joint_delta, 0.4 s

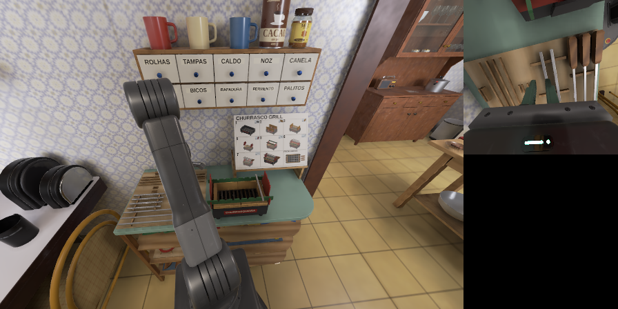R joints -16 44 93 0 43 -58, 530 69 99, -1 0 -100, -96 28 1, 18. Torso joints 494. Base. Camera -84 -19 749, 77 -18 -61, -23 -97 0

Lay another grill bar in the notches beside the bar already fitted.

R461539512501445458500 B500500500
